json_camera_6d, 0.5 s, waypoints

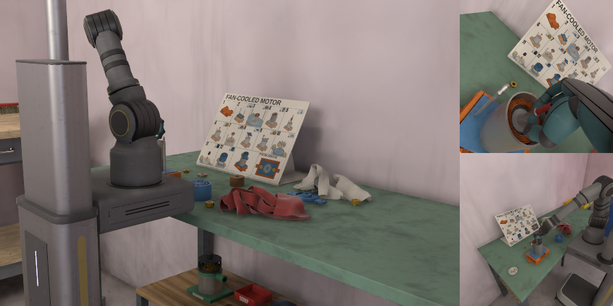R -251 -40 1843, 2 97 23, 86 -14 49, 1, tips 14 29 91, 16 47 93, 5 38 52. Base. Camera 463, 1 -98 -20
{"arm": {"position": [-0.251, -0.040, 1.843], "rotation": [-0.510, -0.189, 0.839, 0.860, -0.137, 0.491], "gripper": 0.001, "thumb": [0.014, 0.029, 0.091], "index": [0.016, 0.047, 0.093], "middle": [0.005, 0.038, 0.052]}, "base": [0.000, 0.000, 0.000]}

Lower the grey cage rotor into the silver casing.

{"arm": {"position": [-0.252, -0.038, 1.843], "rotation": [-0.510, -0.189, 0.839, 0.860, -0.135, 0.492], "gripper": 0.004, "thumb": [0.014, 0.027, 0.091], "index": [0.016, 0.048, 0.093], "middle": [0.005, 0.038, 0.052]}, "base": [0.000, 0.000, 0.000]}
